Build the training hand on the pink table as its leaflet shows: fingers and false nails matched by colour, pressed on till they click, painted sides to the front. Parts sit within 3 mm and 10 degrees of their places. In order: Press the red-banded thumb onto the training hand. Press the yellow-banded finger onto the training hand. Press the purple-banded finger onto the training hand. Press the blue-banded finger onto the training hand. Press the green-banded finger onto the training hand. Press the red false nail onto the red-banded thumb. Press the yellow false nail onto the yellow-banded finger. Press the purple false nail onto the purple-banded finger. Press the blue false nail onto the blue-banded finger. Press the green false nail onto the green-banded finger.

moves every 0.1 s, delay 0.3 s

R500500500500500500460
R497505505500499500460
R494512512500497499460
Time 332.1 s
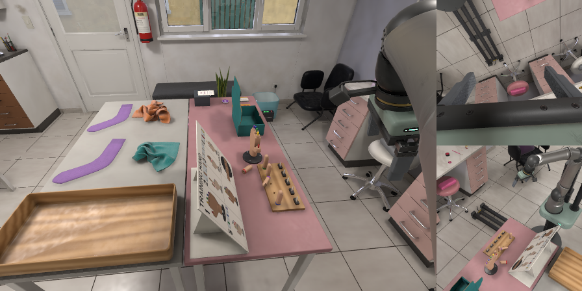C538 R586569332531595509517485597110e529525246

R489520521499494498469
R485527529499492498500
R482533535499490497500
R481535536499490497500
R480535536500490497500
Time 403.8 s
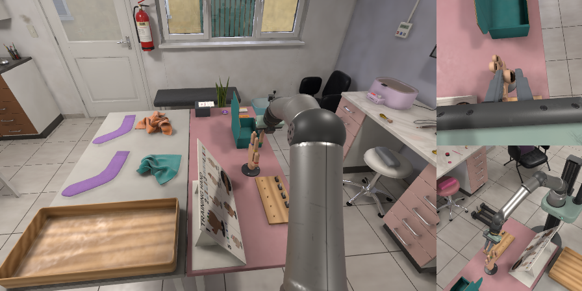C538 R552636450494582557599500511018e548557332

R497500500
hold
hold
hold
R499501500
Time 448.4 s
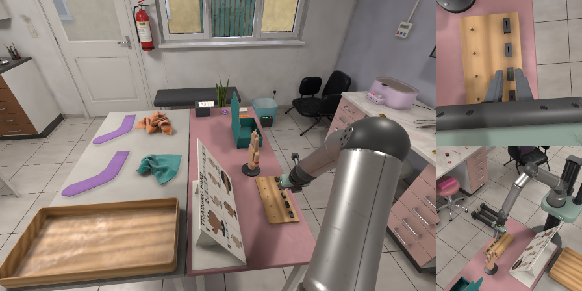C538 R577681405496591542599500510018e571558325

R499511502
R499513502
R499511502
R500506502
R500503501
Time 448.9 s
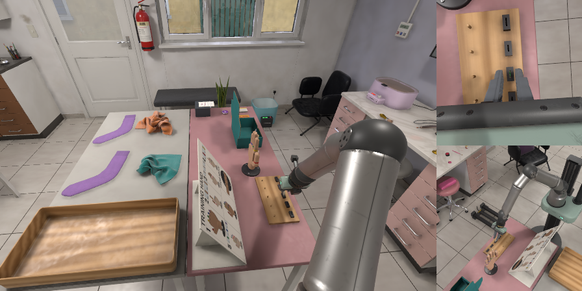C538 R577685405496591542599500510018e572560326

hold
R500500500500500500482
hold
hold
hold
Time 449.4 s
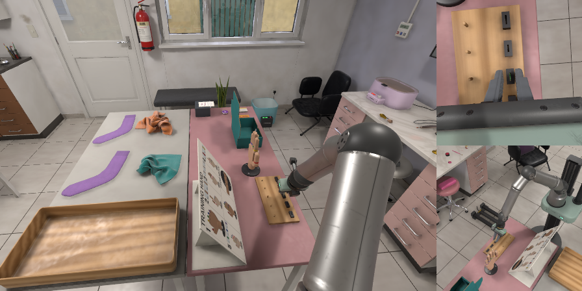C538 R577688406496591542599500510018e573562328

hold
hold
R500491499
R499481501
R496473508
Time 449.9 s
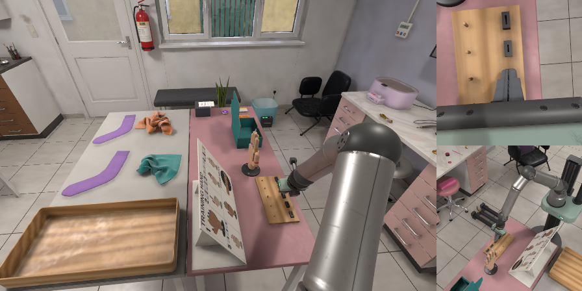C538 R577688406496591542599500510000e573562328

R492468516
R489465523
R486463528500500501500
R485463531
R485463530
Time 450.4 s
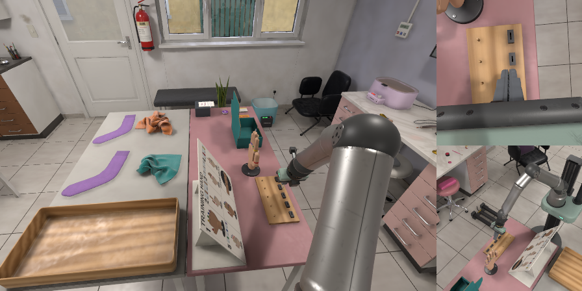C538 R574675411496591542599500510000e567556325

R484463530
R485462531500500501500
R485463531
R485464530
R483464530
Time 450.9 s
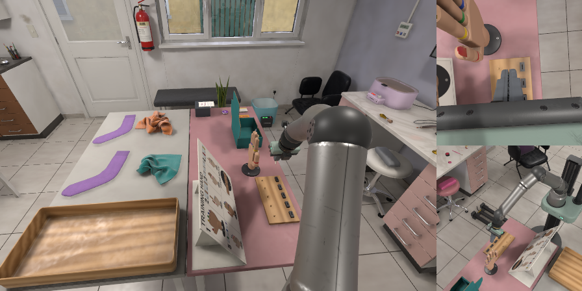C538 R567656426495591542599501510000e555553327

R483465529500500501500
R478472526
R474482521
R476491515
R483497509
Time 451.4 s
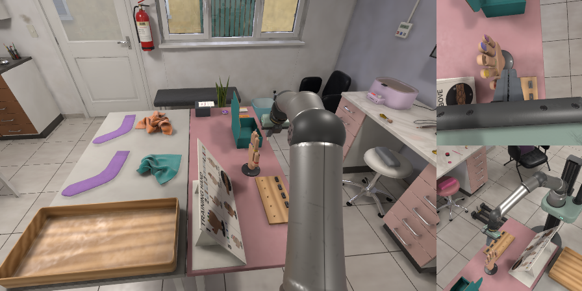C538 R557634444493591542599503510000e548558332

R491499504
hold
hold
hold
R499502500
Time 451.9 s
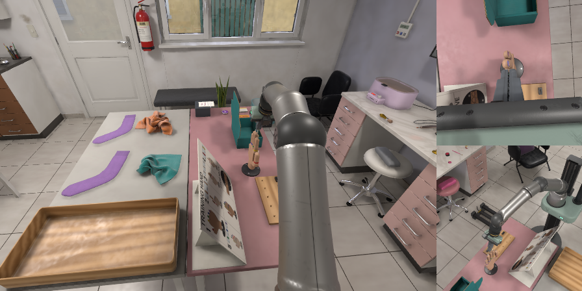C538 R547630450493591542599503510000e543562336

R498503500
R498503499
R499503499
R500503500
R500504500
R500504500
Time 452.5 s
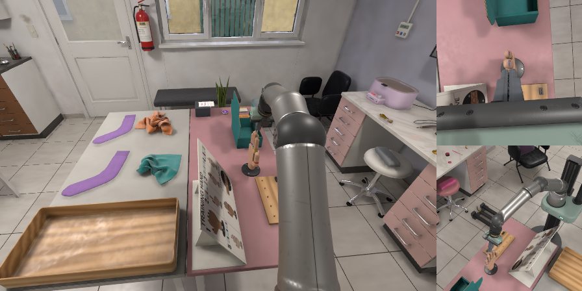C538 R547631450493591542599503510000e543562336

R500503500
hold
hold
hold
R500500500
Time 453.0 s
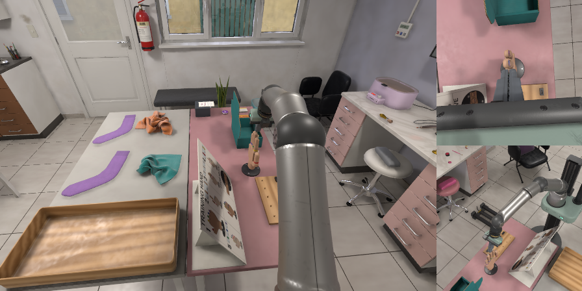C538 R546633450493591542599503510000e543562336

R500502500
R500504500
R500505500
R500506500
R500508500
R500511500
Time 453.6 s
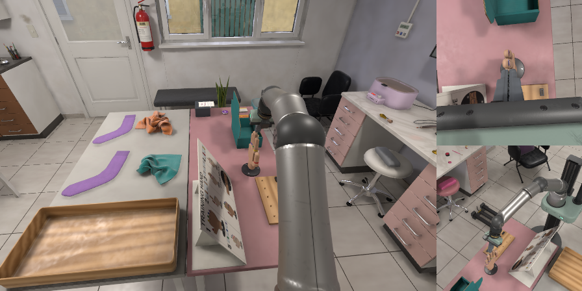C538 R547634450493590542599503510000e543563337

R500513500
R500515500
R500516500
hold
R500514500
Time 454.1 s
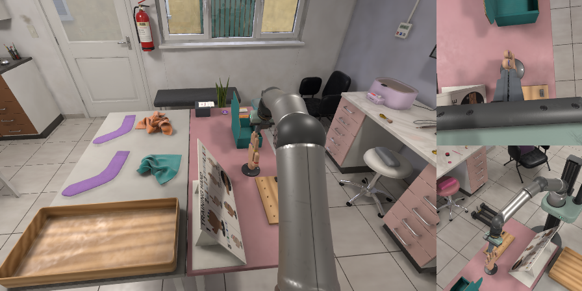C538 R547635450493590543599503510000e543563337

R500512500
R500509500
R500507500
R500504500
R500502500
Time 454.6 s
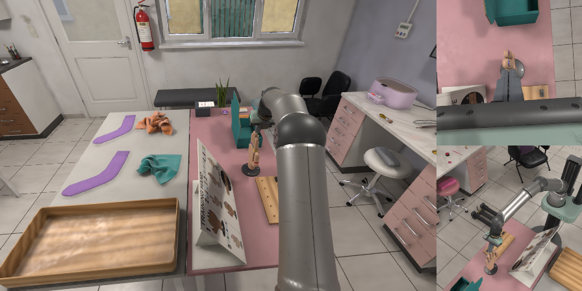C538 R547634450493590543599503510000e543562337

R500499500
R500498500
hold
hold
R500498499500500500512
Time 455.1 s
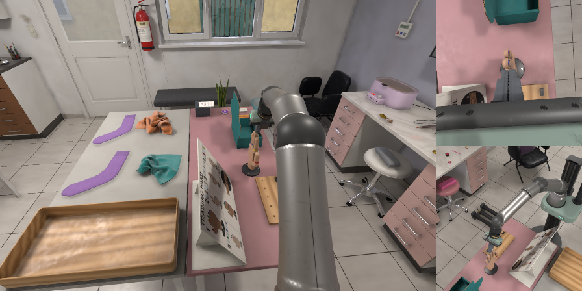C538 R547634450493591542599503510000e543563337

hold
R500499500
hold
R500496500
R501488499
R503479496502500501500
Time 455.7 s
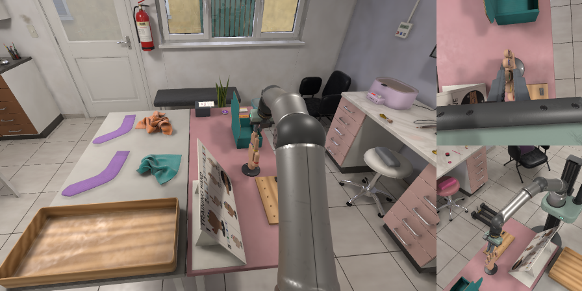C538 R547634450493591542599503510012e543563337

R508473490504500501500
R515473482507500501500
R522481474511500501500
R527489468514500501540
R528493465515500501540
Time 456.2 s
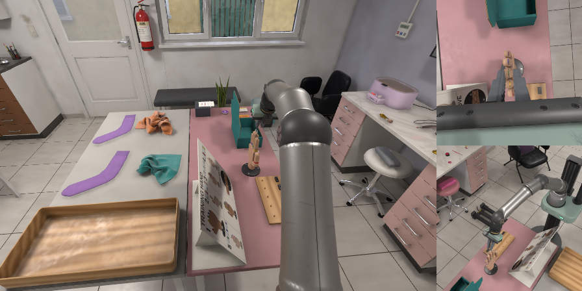C538 R548625447492589544599504510012e544558333

R527495467514500501535
R525497470512500501500
R519501477509500501500
R511507487505499501500
R504509495502499501500
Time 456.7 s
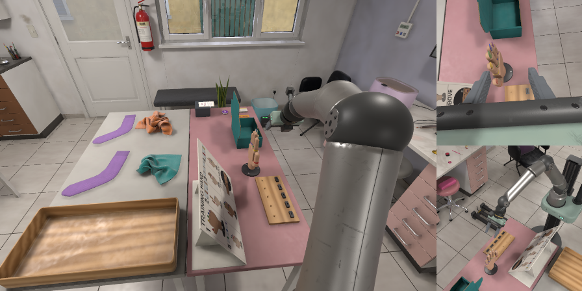C538 R561619433491577564599503511059e555539310

R501506499
hold
hold
hold
hold
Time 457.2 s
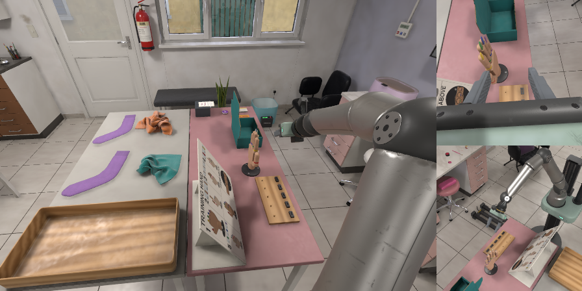C538 R568621424489568572599503512059e565538302

hold
hold
hold
hold
hold
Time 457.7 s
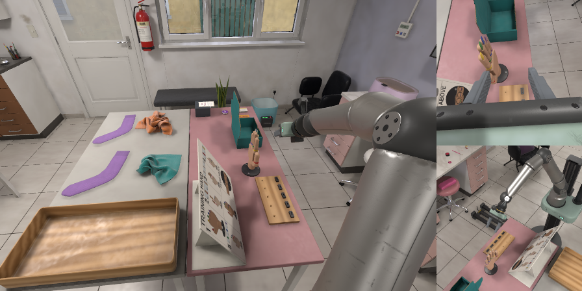C538 R568621424489568572599503512059e565538302

hold
hold
hold
hold
hold
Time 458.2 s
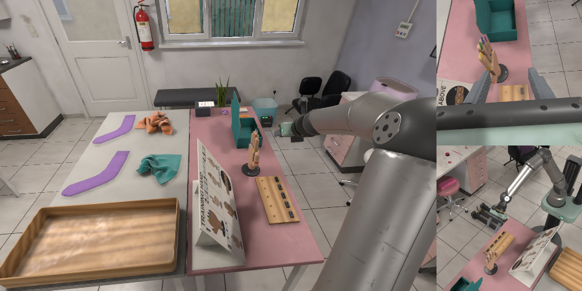C538 R568621424489568572599503512059e565538302

done
